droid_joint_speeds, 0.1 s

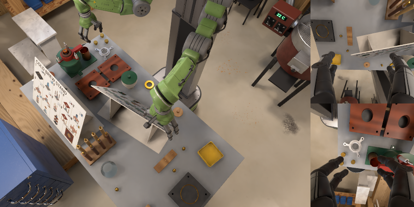R joints 28 -12 26 103 111 158 73, 372 -351 189, 0 0 -100, 98 18 0, 81, tips 18 -53 147, 18 44 145, -18 47 147, -18 -44 145. L joints 18 -9 84 37 120 147 -167, 503 332 313, 0 0 -100, 0 -100 0, 126, tips 18 74 147, 18 -74 147, -18 -74 147, -18 74 147. Torso joints 829. Base. Camera 762 532 1188, -31 -29 -90, -72 70 3

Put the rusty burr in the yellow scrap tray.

[-0.12, 0.35, 0.12, -0.48, 0.03, -0.04, -0.56, 0.48, 0.000, 0.032, -0.012, 0.000, -0.006, -0.013, 0.000, -0.010, -0.020, 0.000, 0.006, -0.013, 0.00, -0.01, 0.01, 0.00, 0.00, 0.00, 0.00, 0.00, 0.000, 0.000, 0.000, 0.000, 0.000, 0.000, 0.000, 0.000, 0.000, 0.000, 0.000, 0.000, 0.000, 0.000, 0.000, 0.00]
